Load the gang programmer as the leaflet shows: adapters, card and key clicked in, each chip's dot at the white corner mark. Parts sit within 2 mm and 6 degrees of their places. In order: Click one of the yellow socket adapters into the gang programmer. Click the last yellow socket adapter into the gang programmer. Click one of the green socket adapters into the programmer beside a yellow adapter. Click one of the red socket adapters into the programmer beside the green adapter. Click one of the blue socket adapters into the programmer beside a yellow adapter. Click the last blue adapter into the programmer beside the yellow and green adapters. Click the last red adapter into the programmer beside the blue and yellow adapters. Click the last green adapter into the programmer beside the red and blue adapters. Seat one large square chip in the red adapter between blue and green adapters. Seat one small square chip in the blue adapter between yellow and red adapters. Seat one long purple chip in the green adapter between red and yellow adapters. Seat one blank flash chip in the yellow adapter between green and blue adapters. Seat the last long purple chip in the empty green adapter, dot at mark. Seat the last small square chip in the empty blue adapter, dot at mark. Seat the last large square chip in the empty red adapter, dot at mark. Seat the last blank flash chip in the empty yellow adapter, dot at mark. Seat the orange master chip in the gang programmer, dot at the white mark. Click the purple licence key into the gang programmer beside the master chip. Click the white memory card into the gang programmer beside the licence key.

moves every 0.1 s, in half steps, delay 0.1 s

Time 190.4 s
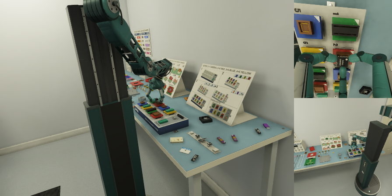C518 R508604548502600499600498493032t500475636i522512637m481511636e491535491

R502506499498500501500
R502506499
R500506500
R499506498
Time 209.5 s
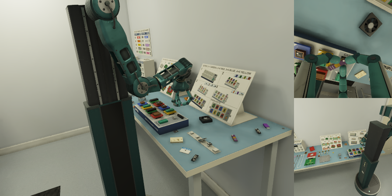C518 R535598506500600497526497404016t500483637i513508636m485509637e485551457

R388504562503442501500m503497498
R387508552503442503500m503497498
R394510543503446503500m503497498
R413516530503456503500m503497498
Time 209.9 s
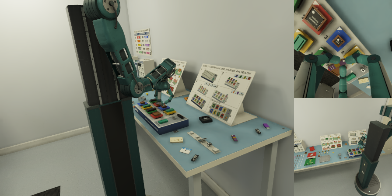C518 R511599520500600499565499424016t500483637i513508636m485509637e478552460

R436520516503468503500m503497498
R467520507501482502500m503497498
R488518502m503497498
R498512501m503497498
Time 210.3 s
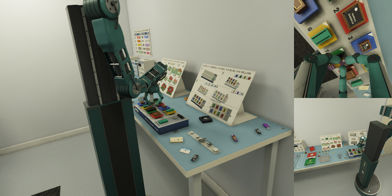C518 R499603523500600499580500440016t500483637i513508636m485509637e474552460

Rm503497498
Rm503497498
Rm503497498
Rm503497498
Rm503497498
Rm503497498
Rm503497498
Rm503497498
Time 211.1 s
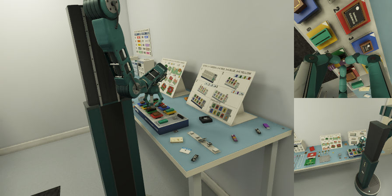C518 R499604523499600499579500439016t500483637i513508636m485509637e474552460

R500502500502500499500m503497498
R500504500503500497500m503497498
R500504500m503497498
R500504500m503497498
R500506500m503497498
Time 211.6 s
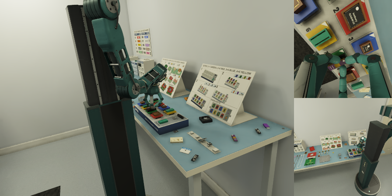C518 R499605524501600501579500439016t500483637i513508636m485509637e474552460

R500506500m503497498
R500506500m503497498
Rm503497498
Rm503497498
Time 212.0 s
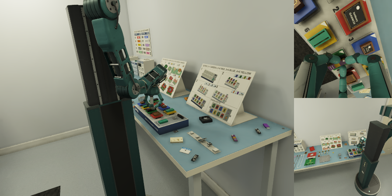C518 R499606524501600501579500439016t500483637i513508636m485509637e474552459

Rt500502499m503497498
Rt500501499m501499499
Rt500499500i501500500m499500500
Rt500498500i501501500m499501500
Rt500497500i502501500m498501500
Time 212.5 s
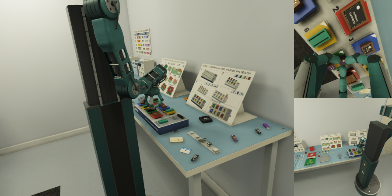C518 R499606524501600501579500439017t500483637i513508636m484509637e474552460

Rt500496500i504502500m497502500
Rt500496500i504503500m497502500
hold
hold
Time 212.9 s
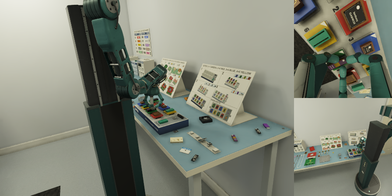C518 R499606524501600501579500439024t500479637i517510636m482511637e474552459

Ri501501500
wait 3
R499486498t500496500i504502500m497502500
R506474498501500497500
R539474495504494488500
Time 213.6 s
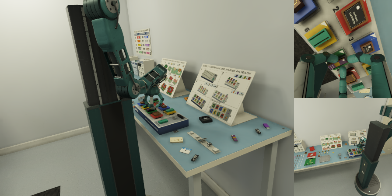C518 R499605524501600501579500439029t500477637i519511636m480511637e474552459

R574480489508484474500
R603486479512476460500
R621490471509470452500
R626488460504466450500
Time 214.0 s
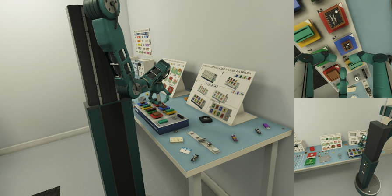C518 R514600521519598508584488448035t500474637i522513636m478513637e475552459

R623486453499462449500
R617484440492458448500
R611484430487454450500
R599486419480452456500
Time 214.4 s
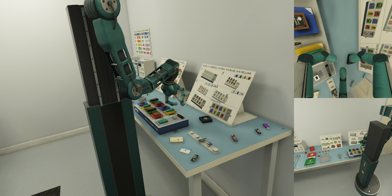C518 R542597511550585518585455473035t500474637i522513636m478513637e477553456

R584490414474450460500
R567494407467450467500
R553500401462450475500
R535508395459448485500
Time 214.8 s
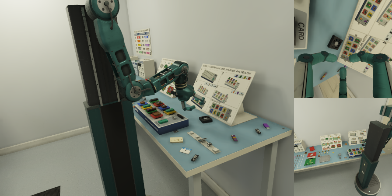C518 R561594492565572526571431514035t500474637i522513636m478513637e478553452

R520516387455448492500
R500524379452450502500
R486528376453450510500
R471530374455452518500
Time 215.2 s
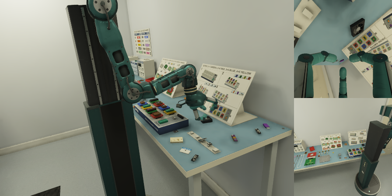C518 R565597467558577527552440561035t500474637i522513636m478513637e478553448

R459532377458456525500
R448534380460462531500
R439532386463464534500
R432532395466468537500
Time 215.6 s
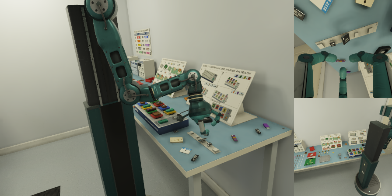C518 R556605440534592517534471590035t500474637i522513636m478513637e477553445

R431534405473472537500
R439540428480478533500
R454544453487486524500
R474538475494492513500
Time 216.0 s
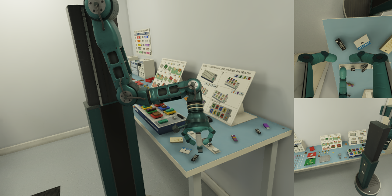C518 R540612419506600503517496598035t500474637i522513636m478513637e475554443

R491528493
R500516500
R501506502
hold
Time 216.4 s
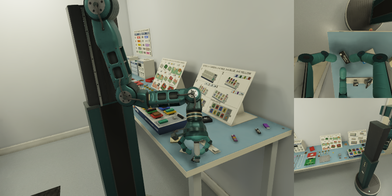C518 R537619416500600501514499599035t500474637i522513636m478513637e474554443

hold
hold
R500508500
R501516502500502500500
R503518501
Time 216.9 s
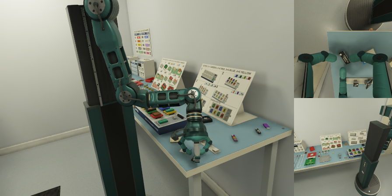C518 R537620416500600501514499599035t500474637i522513636m478513637e475554443

R503516501
R500510500
hold
hold
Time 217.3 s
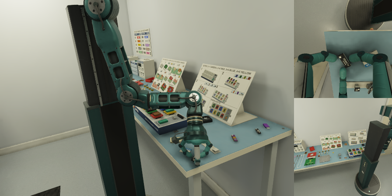C518 R537623416500600501515499599035t500474637i522513636m478513637e476553443

Rt500505500i498499500m503498500
Rt500507500i493496500m505497500
Ri491495500
Rt500504500i496497500m505497500
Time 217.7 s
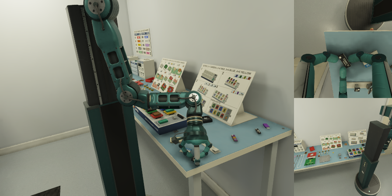C518 R537623416500600501515499599027t500479637i519511637m481511637e475553443

Rt500503500i496498500m505497500
Rt500499499i498499499m501499499
Rt500499498i496498497m502499497
hold
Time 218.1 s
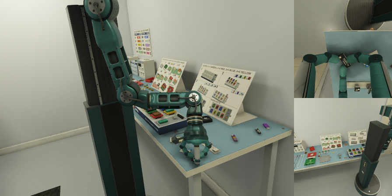C518 R537623416500600501515499599022t500481636i516510637m483510637e475553443

Ri497498498m502499498
hold
hold
R500488500
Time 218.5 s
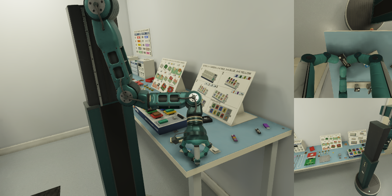C518 R537623416500600501515499599022t500480635i516509636m483510636e475554443

R501472502
R503450509500494500500
R508434523503484501500
R512440553505464502500
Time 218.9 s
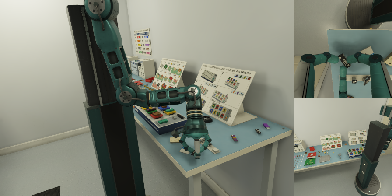C518 R538615418500600501511499599022t500480635i516509636m483510636e474554443

R514456584510444503500
R511470598510432505500
R505476600510428505500
R500480597508428504500
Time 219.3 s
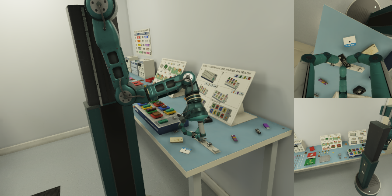C518 R540606436495600506468493595022t500480635i516509636m483510636e472554445

R495482595507428502500
R488482593506428500500
R483484593506430498500
R480484589503428497500
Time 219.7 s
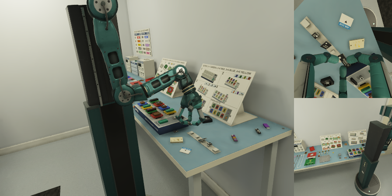C518 R539601457491599506424490564022t500479635i516509636m483510636e469554446

R476484589503428497500
R471484586502428495500
R468484583504430492500
R466484579504432492500
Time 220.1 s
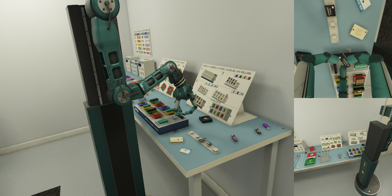C518 R533598477493600501401493514022t500479635i516509636m483510636e465554446

R466484573503438490500
R469488557504450492500
R476492542502464495500
R488494525501478496500
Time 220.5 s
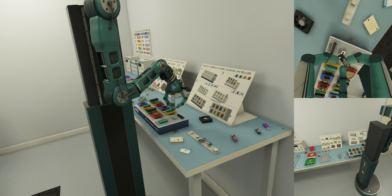C518 R527595491499600500404499471022t500479635i516509636m483510636e463555444

R494498513501490497500
hold
R500500500503500501500
hold
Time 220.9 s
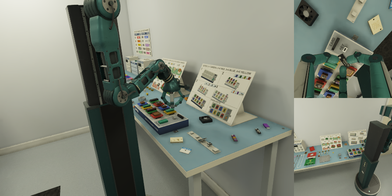C518 R526594494500600501407501464022t500479635i516509636m483510636e462555444

hold
B500500501
B498500508
B494500521
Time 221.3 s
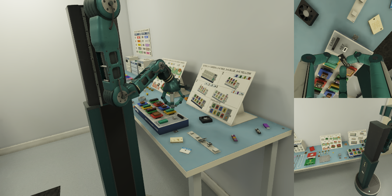C518 R525594494500600502407500464022t500479635i516509636m483510636e462554444

B490500536
B487499549
R498500505 B484499559
B481499566
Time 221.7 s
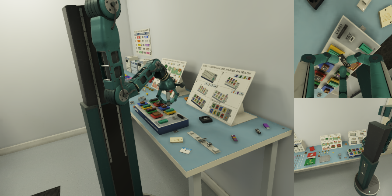C518 R519594506500600502412500453022t500479635i516509636m483510636e462554448

B480499569
B481499572
B482499569
B483499563
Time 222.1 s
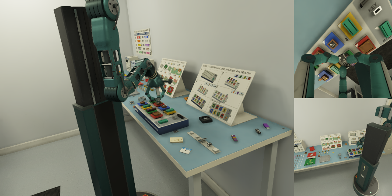C518 R503594527499600501424500435022t500479635i516509636m483510636e460555458

B485499554
B488499543
B491500529
B496500514
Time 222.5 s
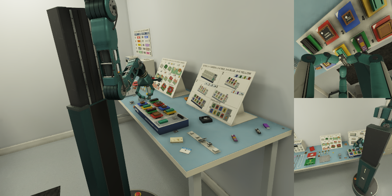C518 R489594539499600501435500424022t500479635i516509636m483510636e457555465

R503500497
hold
hold
hold
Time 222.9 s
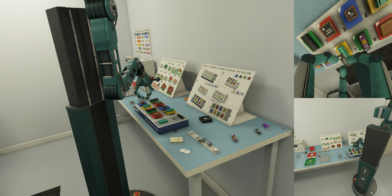C518 R488594540499600501436500423022t500479635i516509636m483510636e457554465

hold
hold
hold
R500502500
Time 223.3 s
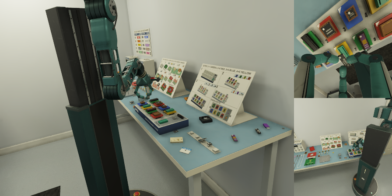C518 R488594540499600501436500423022t500479635i516509636m483510636e457554465

R501504502
R499512503503498501500
R498522505
R497530503503500501500
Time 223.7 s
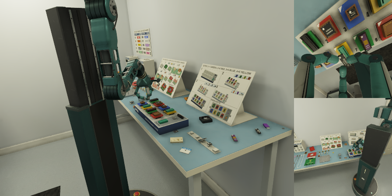C518 R488596540499600502437501423022t500479635i516509636m483510636e457554465

R498534501
R499530498
R499524498
R500512500
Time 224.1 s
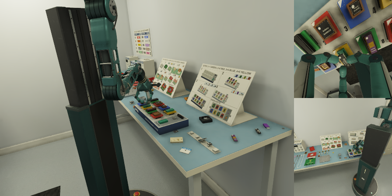C518 R488603541498600503436501423022t500479635i516509636m483510636e456554464

R500504500
hold
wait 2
R498502501502500499500
R499504503
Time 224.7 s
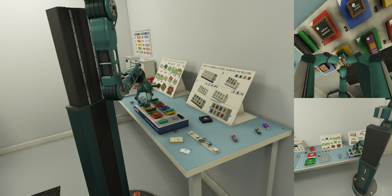C518 R488604541498600503436501423022t500479635i516509636m483510636e456554463

R499504503
R501504502
R500504500
R500506500
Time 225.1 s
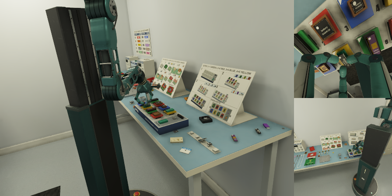C518 R487605541499600504436502423022t500479635i516509636m483510636e456554463

R500506500
hold
R500502500
R500502500
